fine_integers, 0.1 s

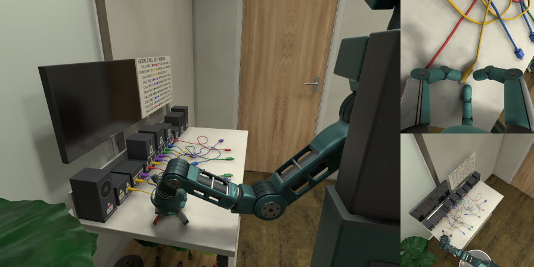R 61 505 8, 49 -14 -86, 18 -95 26, 26, tips 0 -21 136, 18 10 136, -19 11 136. Base. Camera -538 284 535, 91 22 -35, 23 -97 -1
6082,50454,793,28206,3565,7200,2624,0,-2147,13607,1817,1049,13649,-1889,1090,13638,0,0,0

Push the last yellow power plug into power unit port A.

6083,50455,793,28206,3565,7200,2661,0,-2135,13589,1826,1108,13668,-1868,1121,13666,-17,0,2
